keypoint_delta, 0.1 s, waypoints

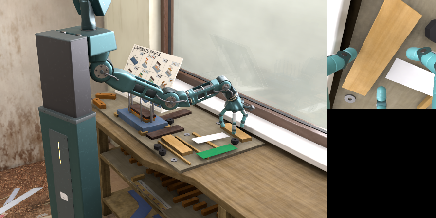R 337 871 1942, 0 100 0, -91 0 -42, 88, tips 0 -52 152, 45 26 152, -45 26 152. Base. Camera 926, 0 37 93, 100 0 0

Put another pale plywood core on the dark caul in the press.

R500513501504499502497499496t500498500i502501500m497501500 B500500500
